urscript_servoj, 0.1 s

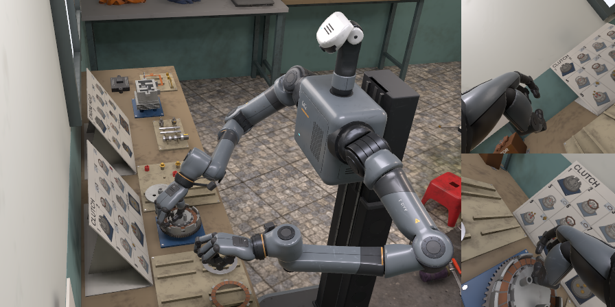R joints 33 34 -55 106 19 -62 44, 570 -11 57, 8 3 -100, 89 44 9, 8, tips 16 28 108, 25 60 109, 6 44 67, -13 42 60. L joints -25 65 -4 125 -26 -16 84, 527 307 198, 65 -13 -75, -74 13 -66, 13, tips 17 -26 108, 26 -67 109, 6 -44 75, -13 -40 67. Torso joints 709. Base. Camera 731 1221 1154, -23 -80 -55, -97 25 4
servoj([0.5774, 0.6014, -0.9620, 1.8579, 0.3249, -1.0784, 0.7642]) # right
rq_move(235) # right
set_thumb([0.016, 0.028, 0.108]) # right
set_index([0.025, 0.060, 0.109]) # right
set_middle([0.006, 0.044, 0.067]) # right
set_ring([-0.013, 0.042, 0.060]) # right
servoj([-0.4432, 1.1384, -0.0657, 2.1892, -0.4466, -0.2706, 1.4722]) # left
rq_move(222) # left
set_thumb([0.017, -0.026, 0.108]) # left
set_index([0.026, -0.067, 0.109]) # left
set_middle([0.006, -0.044, 0.075]) # left
set_ring([-0.013, -0.040, 0.067]) # left
set_torso([0.709])
set_base([0.000, 0.000, 0.0000])

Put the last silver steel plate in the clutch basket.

rq_move(217) # right
set_thumb([0.017, 0.025, 0.108]) # right
set_index([0.026, 0.067, 0.109]) # right
set_middle([0.006, 0.044, 0.072]) # right
set_ring([-0.013, 0.041, 0.065]) # right
rq_move(221) # left
set_index([0.025, -0.066, 0.109]) # left
set_middle([0.006, -0.044, 0.074]) # left
